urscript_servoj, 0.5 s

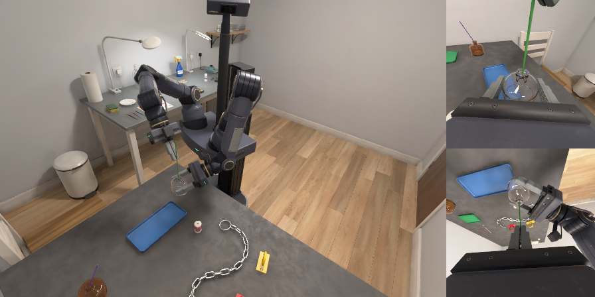R joints -26 65 50 57 144 -60 150, 434 306 261, -6 60 -80, -100 -10 0, 2. L joints 34 23 -12 135 115 58 4, 440 317 127, 90 -27 -34, -28 -96 1, 69. Torso joints 493. Base. Camera 713 896 774, -53 -61 -59, -78 62 6
servoj([-0.4613, 1.1410, 0.8726, 1.0032, 2.5202, -1.0502, 2.6097]) # right
rq_move(251) # right
servoj([0.5967, 0.4060, -0.2134, 2.3484, 2.0060, 1.0132, 0.0753]) # left
rq_move(94) # left
set_torso([0.493])
set_base([0.000, 0.000, 0.0000])

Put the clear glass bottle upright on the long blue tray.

servoj([-0.4159, 1.1912, 0.8416, 1.1051, 2.4865, -0.9227, 2.6115]) # right
rq_move(255) # right
rq_move(117) # left
